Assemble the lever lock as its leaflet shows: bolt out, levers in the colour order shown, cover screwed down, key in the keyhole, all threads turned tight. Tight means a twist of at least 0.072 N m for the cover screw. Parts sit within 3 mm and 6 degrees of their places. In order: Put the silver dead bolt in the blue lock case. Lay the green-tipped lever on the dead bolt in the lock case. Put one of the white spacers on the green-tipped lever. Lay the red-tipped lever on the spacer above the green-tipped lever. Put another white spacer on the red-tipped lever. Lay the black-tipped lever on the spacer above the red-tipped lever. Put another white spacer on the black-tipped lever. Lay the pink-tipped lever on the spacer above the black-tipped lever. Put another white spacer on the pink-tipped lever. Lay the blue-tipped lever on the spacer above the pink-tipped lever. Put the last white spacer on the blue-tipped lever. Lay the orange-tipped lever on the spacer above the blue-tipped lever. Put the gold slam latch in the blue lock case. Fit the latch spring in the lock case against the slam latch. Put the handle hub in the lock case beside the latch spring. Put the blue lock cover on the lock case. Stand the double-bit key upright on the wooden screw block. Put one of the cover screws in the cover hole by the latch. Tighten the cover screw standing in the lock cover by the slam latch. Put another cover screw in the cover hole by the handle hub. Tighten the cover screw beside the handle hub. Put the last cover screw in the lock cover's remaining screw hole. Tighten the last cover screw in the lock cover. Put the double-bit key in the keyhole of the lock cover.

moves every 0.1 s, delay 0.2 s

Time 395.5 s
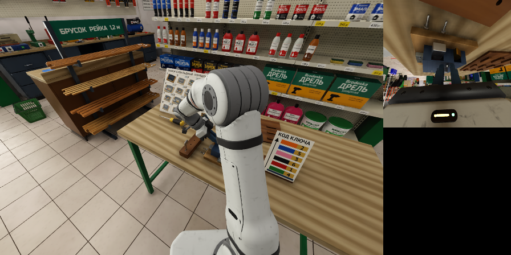C540 R533627367573567486514505599015e518533304

hold
R500491500
R500482500
R500478499
R501479499498499501500
R501485500494494506500
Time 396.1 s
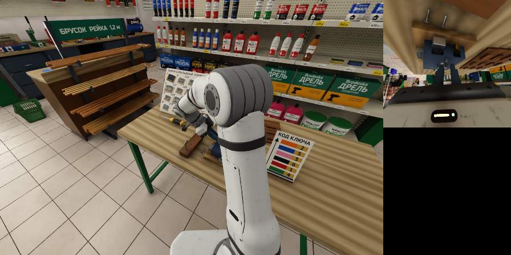C540 R533622367573567486514505599015e519532303

R501492500491488511500
R501496500489485514500
R501498500489484514500
R500499500490483514500
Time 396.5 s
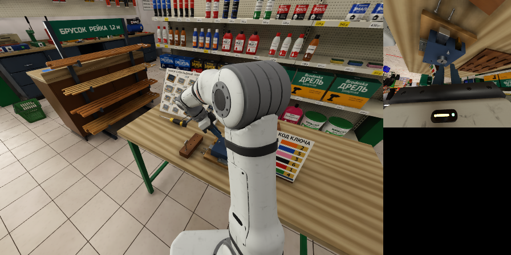C540 R534617367566574488501516599015e522529298

R500498500490482514500
R500498500491482514500
R500499500492482514500
R500499500493481513500
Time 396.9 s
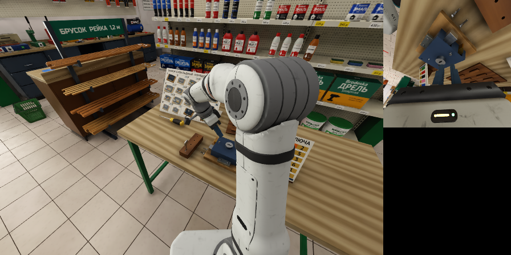C540 R534616367552585490472528592015e526527292

R500498500493480513500
R499498500494480513500
R500498500495480513500
R499499500497480513500
